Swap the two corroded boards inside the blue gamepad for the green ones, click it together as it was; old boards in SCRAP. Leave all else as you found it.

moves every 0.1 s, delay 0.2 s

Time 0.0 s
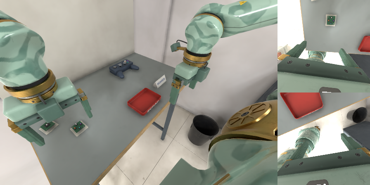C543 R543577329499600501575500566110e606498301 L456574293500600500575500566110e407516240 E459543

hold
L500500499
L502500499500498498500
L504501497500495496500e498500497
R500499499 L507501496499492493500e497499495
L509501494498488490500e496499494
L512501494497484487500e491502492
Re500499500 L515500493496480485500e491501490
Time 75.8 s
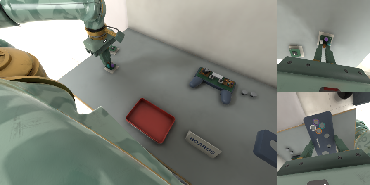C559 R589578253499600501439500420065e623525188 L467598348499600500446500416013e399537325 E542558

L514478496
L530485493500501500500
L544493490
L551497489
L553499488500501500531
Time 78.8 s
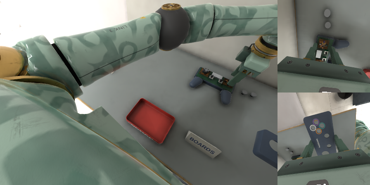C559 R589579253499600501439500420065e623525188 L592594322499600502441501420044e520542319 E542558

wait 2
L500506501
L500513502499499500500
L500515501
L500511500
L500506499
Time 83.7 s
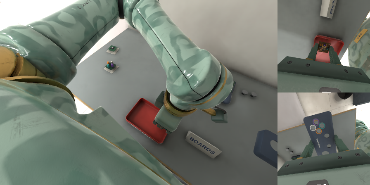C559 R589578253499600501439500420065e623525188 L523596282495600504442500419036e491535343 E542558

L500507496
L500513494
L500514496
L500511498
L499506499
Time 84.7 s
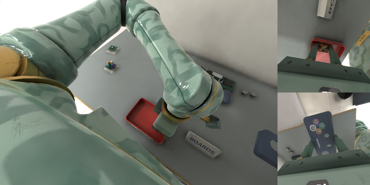C559 R589578253499600501439500420065e623525188 L523602280495600504442500419036e493540342 E542558

hold
hold
L500498500
L499488500
L499478502e497484501
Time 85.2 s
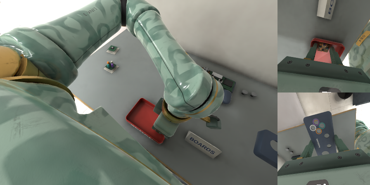C559 R589578253499600501439500420065e623525188 L523601280495600503442500419042e493540342 E542558

L497475512e485484506
L494480524
L491488537
L489496546500499499503
L488499550
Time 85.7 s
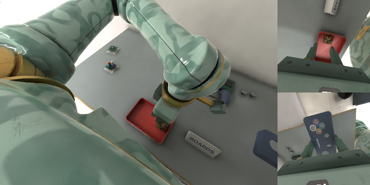C559 R589579253499600501439500420065e623525188 L521592290495600503442500419042e482534347 E542558

L488499550500500499500
L488499549
L488499550500499500500
L485499549500499499500e455510498
L480499547500499499500
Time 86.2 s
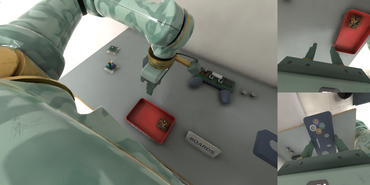C559 R589579253499600501439500420065e623525188 L514592316496600502443500418045e454537351 E542558

L472500542500499499500
L466499536
L459499529500499499500
L455499523
L452500517500499500500
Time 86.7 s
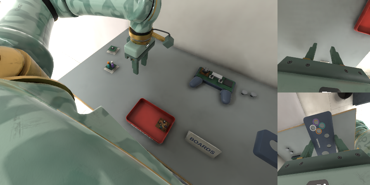C559 R589579253499600501439500420065e623525188 L499591336498600501444500417045e429540346 E542558

L452499515500499500500
L454500513500499500500
L459501512500499499500
L472507508
L485512504
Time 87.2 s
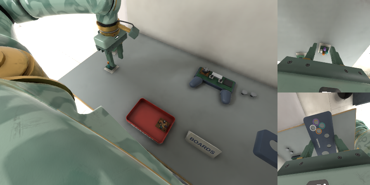C559 R589579253499600501439500420065e624525188 L475591344499600500445500416045e405538331 E542558

L494510502
hold
hold
hold
hold
hold
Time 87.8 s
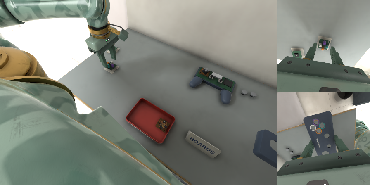C559 R589579253499600501439500420065e623525188 L471595345499600500446500416045e401538328 E542558

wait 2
L500507500
L500514500500501500500
L500515500
L500511500
L500506499
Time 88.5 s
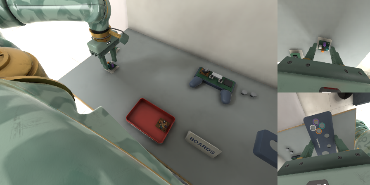C559 R589579253499600501439500420065e623525188 L471599345499600500445500417045e402538328 E542558

hold
hold
hold
L499500500500500500487
hold
hold
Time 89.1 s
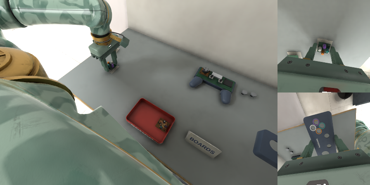C559 R589579253499600501439500420065e623525188 L471601345499600500445500417036e402539328 E542558

hold
L500500500500500500495
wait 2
L500487500
L503475499
L516474496
L531482493
L543491491499501501500
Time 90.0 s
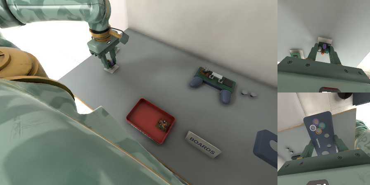C559 R589578253499600501439500420065e624525188 L472595345499600501445500416036e403538330 E542558

L550497490
L553499489e552503530
L554499488e555500526
L554498488501501499500
L554499488
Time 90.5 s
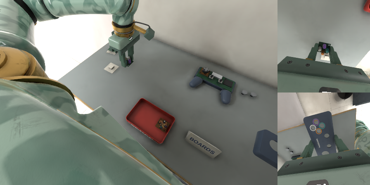C559 R589579253499600501439500420065e623525188 L496591340498600500444499417036e428541345 E542558

L553499489
L553500489
L554499489
L554499489500501499500
L554499489
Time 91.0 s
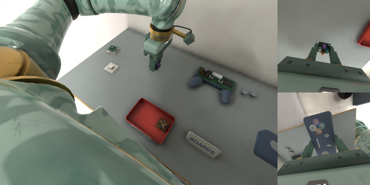C559 R589578253499600501439500420065e623525188 L524591335498600500444499417036e458540351 E542558

L554499489
L554499490
L554499490501501499500
L553499490
L554499489
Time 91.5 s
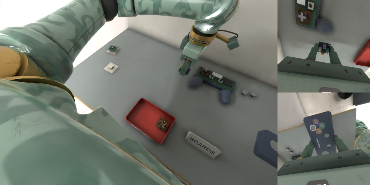C559 R589578253499600501439500420065e623525188 L553591329498600500443499418036e486539345 E542558

L554500490
L553500490
L550500491501501498500
L544501493
L530507496
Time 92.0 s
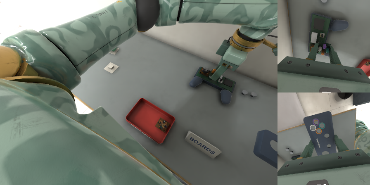C559 R589578253499600501439500420065e623525188 L580591324498600501442499418036e512539328 E542558

L517513498
L507511501
hold
hold
hold
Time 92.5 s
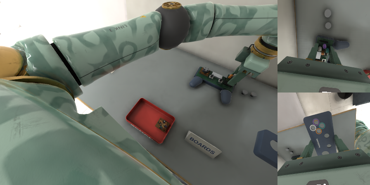C559 R589578253499600501439500420065e623525188 L592595322499600501442501419036e520541318 E542558

hold
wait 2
L499501500
L499503500
L500505500
L500505500
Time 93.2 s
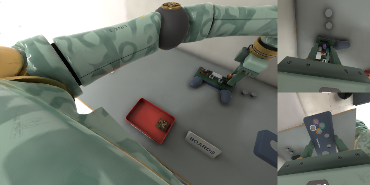C559 R589578253499600501439500420065e623525188 L592595322499600501442501419036e520542319 E542558

L499505500
L499505500
L499505500
L500505500
L500504500
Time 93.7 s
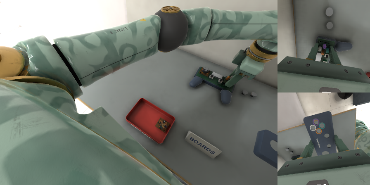C559 R589578253499600501439500420065e623525188 L592598322499600501442501419036e520543318 E542558

hold
hold
hold
L499499499500500500510
L499499499500500500507
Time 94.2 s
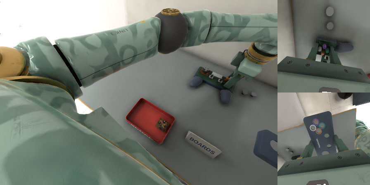C559 R589578253499600501439500420065e623525188 L592600322499600501442501419036e520544318 E542558

L500497500
L500489500
L499479500
L493473504
L486475509
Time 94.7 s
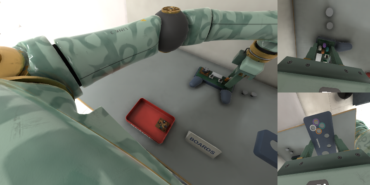C559 R589578253499600501439500420065e623525188 L592595322499600501441501419043e520542319 E542558

L475485517
L467495524
L464500526
L467502523499500501489
L476508516
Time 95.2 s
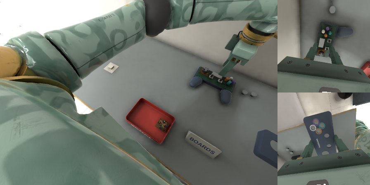C559 R589578252499600501439500420065e623525188 L579589332500600502442501419043e507539332 E542558

L487512509
L495510503
hold
L499500500
hold
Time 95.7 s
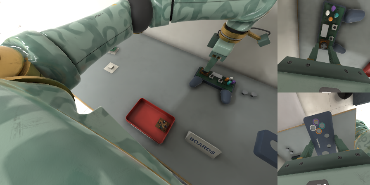C559 R589578253499600501439500420065e623525188 L572593336499600501441500419032e501542337 E542558

hold
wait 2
L499504499500499500500
L499509500
L499511500499499499500
L499509500
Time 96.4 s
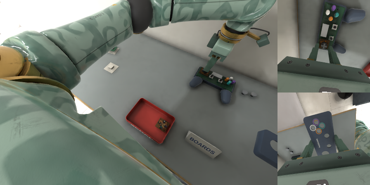C559 R589578253499600501439500420065e623525188 L572594336499600501442500418032e501543337 E542558

L499505500500500500500
hold
hold
hold
L500499500500500500486
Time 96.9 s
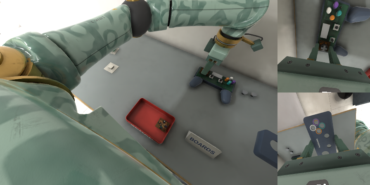C559 R589578253499600501439500420065e623525188 L572597336499600500442500418032e501545337 E542558

hold
hold
L499500499
hold
L499500500500500500494
hold
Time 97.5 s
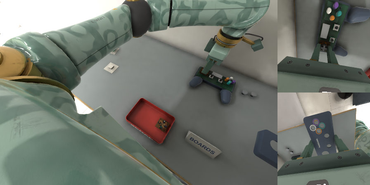C559 R589578253499600501439500420065e623525188 L572597336499600500442500418023e501545337 E542558

hold
L499487500
L496476501
L484475505500499500500
L470484511500498500500
L458492517500497500500
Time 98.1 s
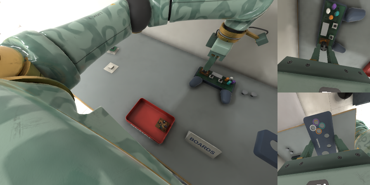C559 R589578253499600501439500420065e623525188 L569590337499600500443500418022e498541339 E542558

L452498520500497500500
L450501521500497500500
L449502520499497501500
L448501520499497501500
L448501521500497501500
